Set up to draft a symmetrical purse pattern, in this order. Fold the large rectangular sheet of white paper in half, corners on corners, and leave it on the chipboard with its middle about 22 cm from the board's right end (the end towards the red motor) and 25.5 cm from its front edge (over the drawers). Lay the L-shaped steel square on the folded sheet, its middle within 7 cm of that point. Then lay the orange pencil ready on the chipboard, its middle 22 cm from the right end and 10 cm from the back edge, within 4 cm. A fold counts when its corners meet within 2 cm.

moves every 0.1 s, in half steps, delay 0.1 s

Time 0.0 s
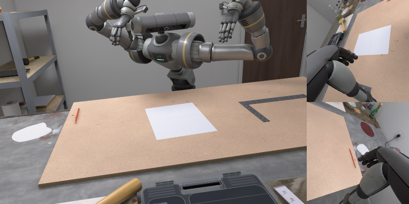C522 R460539542500600500439500420081t513490603i518589604m503590605r489590602l476588586e414518608 L573542532500600500560500580080t513510603i518411604m503410605r489410602l476412586e625565561

hold
Lt506497501i500497499m500499500
Lt531478501i501492497m500492499r500497499
Lt549452489i503479488m500478494r499490496l498496498
Lt543430472i504474481m500472489r497477487l495492494
Lt510425460i504477481m500475486r496474483l492487488
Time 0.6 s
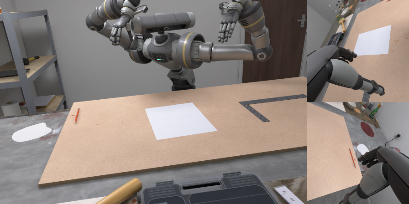C522 R460538542500600500439500420081t513490603i518589604m503590605r489590602l476588586e414518608 L573542532500600500560500580072t553481601i519397598m503395602r489403600l476411585e625565561

Lt488446469m500482486r497484488l492488488
Lr499492493
Lt489490494m500494495r499495495
R500500500 Lt493496498
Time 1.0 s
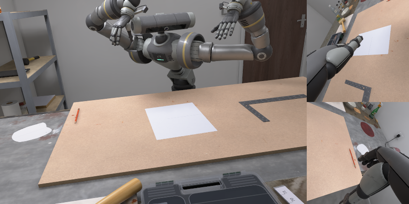C522 R460538542500600500439500420081t513490603i518589604m503590605r489590602l476588586e414518608 L573542532500600500560500580026t552416564i522382585m503373587r486382585l468400575e625565561

Rm500499500 L500500500
Ri498500500m500484499r500491501l500498501 Lm501500499
Ri496500500m500463488r500464495l502480506 Lt499499500m501499498
Ri496500500m501453468r502446473l505455497
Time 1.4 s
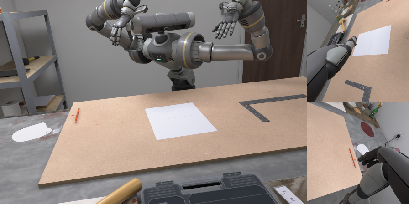C522 R460538542500600500440500420081t513490603i517589604m503580605r489584603l476586587e414518608 L573542532500600500560500580024t547413563i522382585m504372587r485378582l467399575e625565561

Ri497500500m502464463r502456456l506448473 Lm500499498
Rm501484473l503467461
Rm501496488l502489470
Rm500499494l500500486 Lt501500500
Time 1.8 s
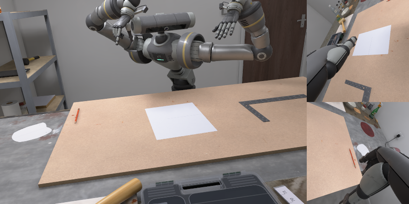C522 R460538542500600500439500420061t513490603i513589604m505537567r491533561l482532559e414518608 L573542532500600500560500580022t547413563i522382584m504373588r485378582l467399575e625565561

Rm500500496r500501495l501501495
R499508497499496497500t500503501i500497501r500501496 L498506493500504500500
R497518492498490495500t500507501i500493501 L494512481499508502500t498499500
R495534485495482492500t500510501i500490501 L490522464497514501500t497499500
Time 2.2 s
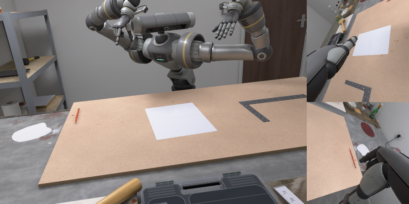C522 R460540542501600499441500419059t513491604i513587604m505537563r491534556l482533551e412520608 L573542531500600500562500578023t548413562i522382584m504373589r485378582l467399574e626566562

R493548480494472487500t500511500i500490500 L489532451497520501500
R491554478493468485500t500511500i500490500 L486538446497522503500t499500500
R493554480493468485500t500511500i500490500 L484538445497524503500t501500500
R496554483490470486500t500507500i500494500 L485536443497524503500
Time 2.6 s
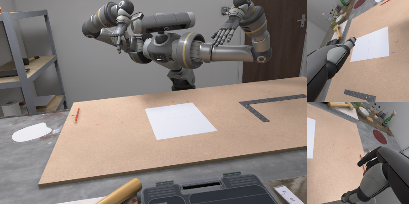C522 R458550537511599496459501409039t513504604i513574605m505537563r491534556l482533550e403533609 L570550520498600498573503568022t545412562i522382584m504373589r485378582l467399574e626569563

R495554485489470485500t500505500i500495500 L485536443497524503500
R495554490487470484500t500503500i500496500 L485538443497524503500l499498498
R498552493484470485500t500503500 L485538443497524503500i500498497
R501550496483472487500t500504500i500494500 L485538443497522503500
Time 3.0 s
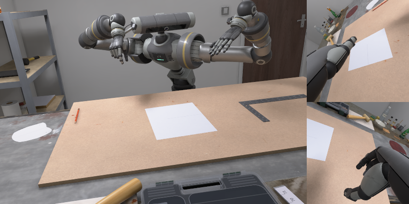C522 R458560535522597492479497402029t513510604i513568605m505537563r491534556l482533550e397545612 L567557509496600497583505555022t546412562i522382584m504373589r485378582l467398574e625570562

R502548501483472487500t501518497i501481497m500500498r500500498l500500498 L485538443497522503500l500498498
R502548505482474487500t500501500i500499500m501500500r501500500l500500499 L484536445495524502500l500498498e493490480
R503546510478476485500i499505500r501500500 L484536445495524502500
R505542515475478486500i499510501m500500501r500500501l500500501 L487538444497524503500
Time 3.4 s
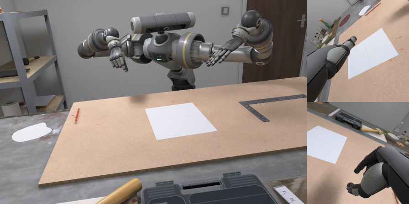C522 R459571534534593485499485401012t513521603i514555604m505537561r492534555l482533549e392560619 L563565496493600496592508539022t546412562i522382584m504373589r485378582l466396571e624569557

R506542517475478486500e485556550 L487538444497524503500
R507538522475478486500 L485538443497524503500
R505532526473480486500 L485536443497522503500
R506528530471484487500 L485536443495522502500
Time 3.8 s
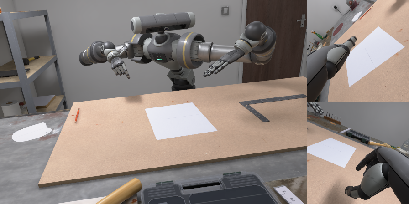C522 R461581539548584474514463408025t513514604i513565605m505537562r492534556l482533550e389576632 L560574482489599495597512519022t546412562i522382584m504373589r485378582l466395570e619566547

R506526534471488487500 L485538443496524500500
R507522539469488486500 L485538443497524501500
R508518541469488486500 L485536443497524503500
R507514543469492486500 L487534450497524503500
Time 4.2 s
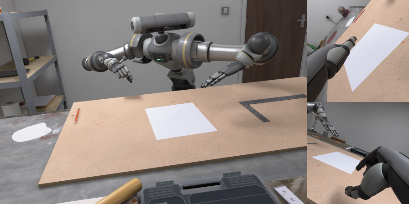C522 R463585546559571461518441421025t513514604i513565605m505537562r492534556l482533550e389585646 L557583470487599495599513501022t546412562i522382584m504373589r485378582l466395570e611563537

R505510544466498487500e504510563 L490530460497524503500
R503508548466502487500e502496563 L491534467497518503500
R503508548467502485500e504494557 L492544469497512501500
R503522544473502488500e508508548 L493554472498506499500
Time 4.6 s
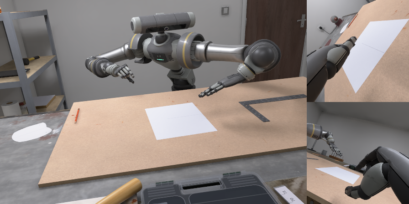C522 R463587556565553446512422439025t513514604i513565605m505537562r492534556l482533550e390586660 L554590461483599495598516485022t546412562i522382584m504373589r485378582l466395570e604562529

R503544537478502492500e512524537 L494562481
R502558524485500494500e514534525 L497560490
R503562510e514532509 L501550498
R502554501e509522499 L502536501
